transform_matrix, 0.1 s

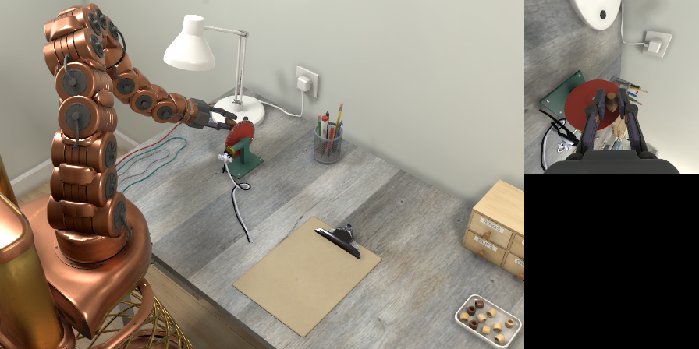R 599 109 130, 78 -36 -50, 54 -1 84, 21. Camera -445 -968 1275, 55 50 -67, 67 -74 0
matrix: 0.310 0.539 0.784 0.599 0.931 -0.006 -0.364 0.109 -0.191 0.843 -0.504 0.130; gripper: 0.021

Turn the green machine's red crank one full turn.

matrix: 0.309 0.539 0.783 0.599 0.931 -0.006 -0.364 0.109 -0.192 0.842 -0.504 0.130; gripper: 0.043
